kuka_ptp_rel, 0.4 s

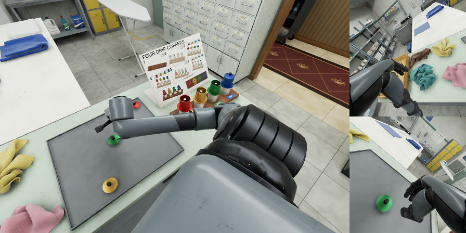R joints 14 49 -37 117 12 -74 65, 552 -225 105, 4 -1 -100, 98 -21 4, 26, tips 16 25 123, 25 68 124, 6 68 124, -13 40 67. L joints -13 64 41 131 67 -94 28, 430 466 364, 0 0 -100, -98 -19 0, 96, tips 17 13 122, 29 -106 123, 6 -107 125, -18 -107 121. Torso joints 769. Base. Head -52 50. Camera 98 -60 659, 39 -50 -77, -79 -62 0

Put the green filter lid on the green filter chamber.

R: PTP_REL {A1 3.50, A2 -6.18, A3 -4.92, A4 -6.94, A5 -4.11, A6 1.49, A7 1.25}
R: GRIP(26.7)
L: PTP_REL {A1 -0.01, A2 0.00, A3 0.04, A4 0.12, A5 0.01, A6 -0.06, A7 0.08}
